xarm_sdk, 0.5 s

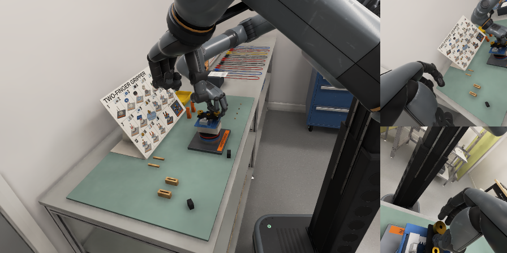R 419 -126 164, -6 4 -100, -81 58 7, 28, tips 17 24 124, 26 69 125, 6 69 125, -13 41 67. L 483 316 463, 0 0 -100, -70 71 0, 32, tips 17 -13 109, 27 -79 110, 6 -44 75, -13 -40 67. Base. Camera 425 713 660, 11 -83 -55, -99 -7 -9
right.set_servo_cartesian([419.4, -126.4, 164.4, 176.1, -0.3, -125.2])
right.set_gripper_position(246)
right.move_thumb(16.6, 24.5, 123.6)
right.move_index(25.5, 68.9, 125.2)
right.move_middle(5.6, 68.5, 124.7)
right.move_ring(-13.1, 40.5, 66.6)
left.set_servo_cartesian([483.1, 316.4, 462.8, -179.9, -0.2, -135.6])
left.set_gripper_position(279)
left.move_thumb(17.2, -13.3, 109.1)
left.move_index(26.9, -78.8, 110.2)
left.move_middle(5.6, -43.9, 74.7)
left.move_ring(-13.1, -40.2, 66.6)
base.move(0.0, 0.0, 0.0)

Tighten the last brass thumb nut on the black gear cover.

right.set_servo_cartesian([418.6, -126.0, 162.7, 176.2, -0.7, -107.1])
right.set_gripper_position(142)
right.move_thumb(16.6, 28.0, 123.7)
right.move_index(24.4, 60.6, 124.7)
right.move_middle(5.6, 61.1, 124.8)
right.move_ring(-13.3, 40.7, 65.9)
left.set_servo_cartesian([482.5, 316.7, 463.0, -179.8, -0.2, -135.6])
left.set_gripper_position(281)
left.move_thumb(17.2, -12.7, 109.5)
left.move_index(27.0, -78.6, 110.3)
left.move_middle(5.6, -43.9, 74.8)
left.move_ring(-13.3, -40.2, 66.7)
